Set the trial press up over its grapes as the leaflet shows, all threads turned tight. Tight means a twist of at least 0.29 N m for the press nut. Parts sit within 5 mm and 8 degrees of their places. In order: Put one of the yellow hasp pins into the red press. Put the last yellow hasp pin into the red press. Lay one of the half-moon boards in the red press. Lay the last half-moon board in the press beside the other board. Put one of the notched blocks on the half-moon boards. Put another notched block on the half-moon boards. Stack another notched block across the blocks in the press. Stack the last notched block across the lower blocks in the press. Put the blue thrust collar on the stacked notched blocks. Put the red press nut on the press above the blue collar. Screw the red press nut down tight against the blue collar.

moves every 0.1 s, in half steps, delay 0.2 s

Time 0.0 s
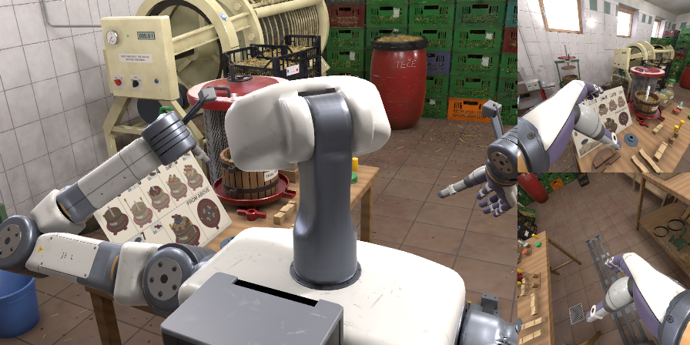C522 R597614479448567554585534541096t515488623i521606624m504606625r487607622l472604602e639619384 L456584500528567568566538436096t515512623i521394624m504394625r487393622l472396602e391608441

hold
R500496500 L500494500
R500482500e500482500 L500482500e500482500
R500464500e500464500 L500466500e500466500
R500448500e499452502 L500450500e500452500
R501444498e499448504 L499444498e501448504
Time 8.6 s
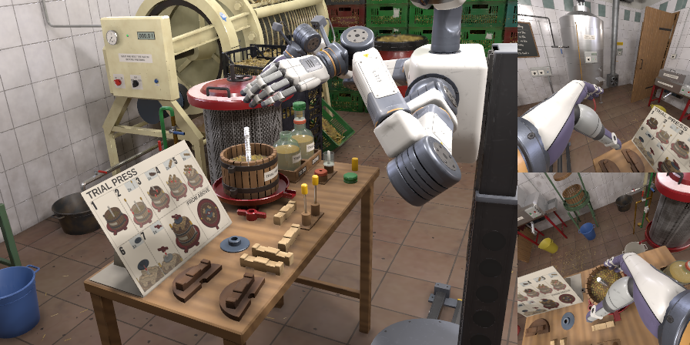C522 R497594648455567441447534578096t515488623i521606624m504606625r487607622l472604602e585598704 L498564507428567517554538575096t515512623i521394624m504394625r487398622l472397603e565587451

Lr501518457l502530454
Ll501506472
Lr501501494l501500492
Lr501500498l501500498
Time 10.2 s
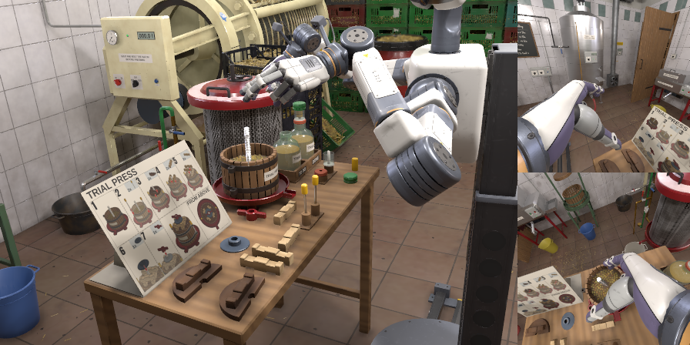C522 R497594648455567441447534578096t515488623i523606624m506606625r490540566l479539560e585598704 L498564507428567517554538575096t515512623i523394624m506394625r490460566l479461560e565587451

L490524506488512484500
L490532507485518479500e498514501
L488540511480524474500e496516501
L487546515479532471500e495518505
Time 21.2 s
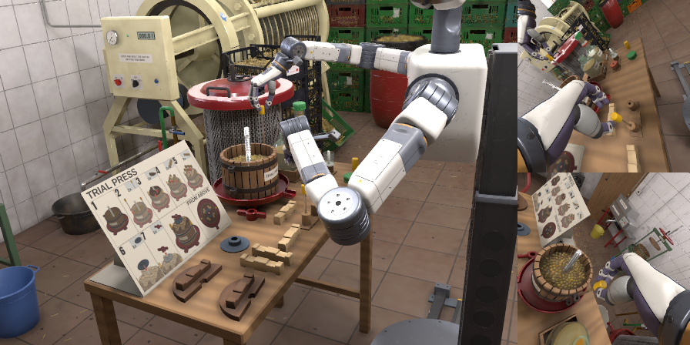C522 R496612671488599497404488473011t515534625i524559625m506561626r490542556l478542551e598583713 L524644590501599514492514401036t515479625i524428626m506428626r490460566l479461560e537624483

R501516498
R501520498502500499500
R500518500
hold
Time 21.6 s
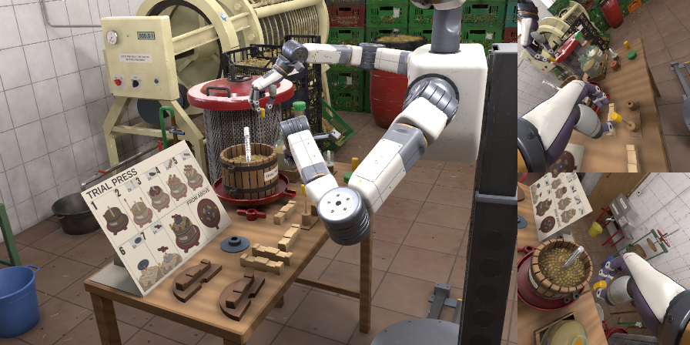C522 R496615671486599503405488473011t516534624i524559625m507560625r490543556l478542551e598583714 L524644590501599514492514401036t515479625i524428626m506428626r490460566l479461560e537624483

hold
R499514504
L498500501
hold
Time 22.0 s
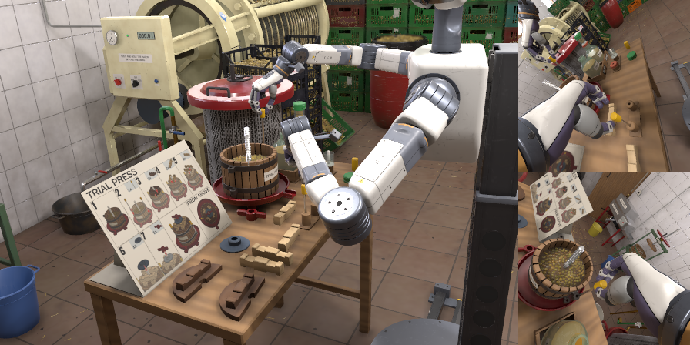C522 R497615670486599503405488473010t516535624i525559625m507561625r490543556l478542551e598584713 L524644590501599514492514401036t515479625i524428626m506428626r490460566l479461560e537624483

R499506502
R499490502
R499482502
R498480501
hold
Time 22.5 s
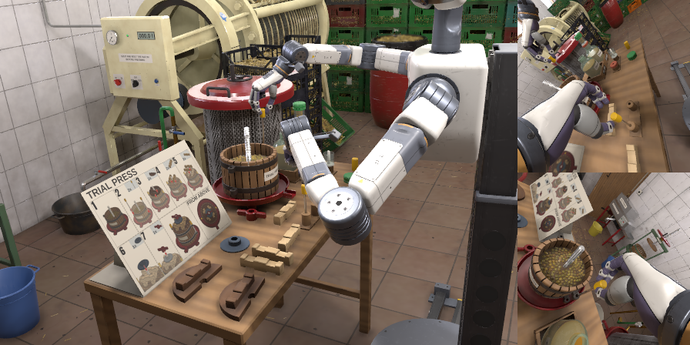C522 R497615671487599504404489473010t516535624i525559625m507561625r490543556l478542551e598583713 L524644590501599514492514401036t515479625i524428626m506428626r490460566l479461560e537624483

hold
hold
R500500500
hold
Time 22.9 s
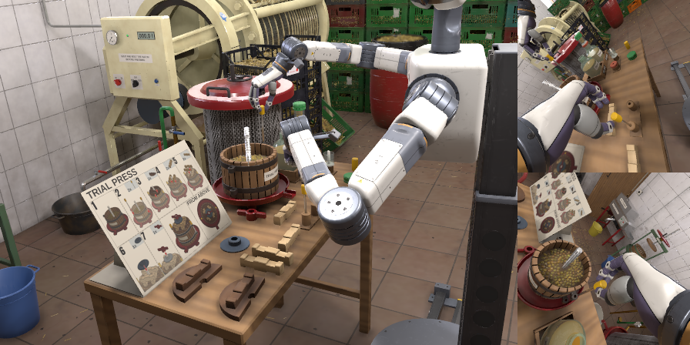C522 R497612671487599503405489473010t516535624i525559625m507561625r490543556l478542551e598582713 L524644590501599514492514401036t515479625i524428626m506428626r490460566l479461560e536624483

hold
hold
R499508502499500498500
R501518502497500495500
R502524501
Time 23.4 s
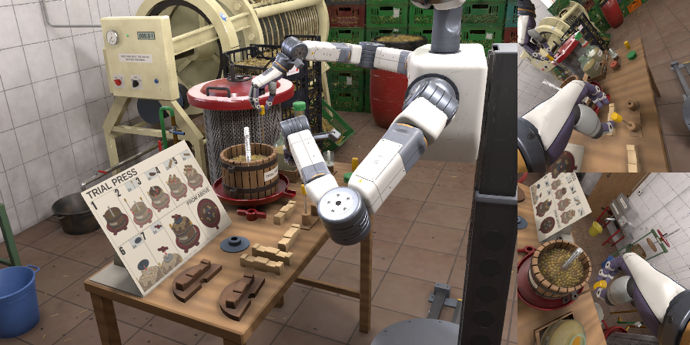C522 R497612671487599503404489473010t516535624i525559625m507561625r490543556l478542551e598582713 L524644590501599514492514401036t515479625i524428626m506428626r490460566l479461560e537624483

R500522500
R500512500
R500504500
R500500500
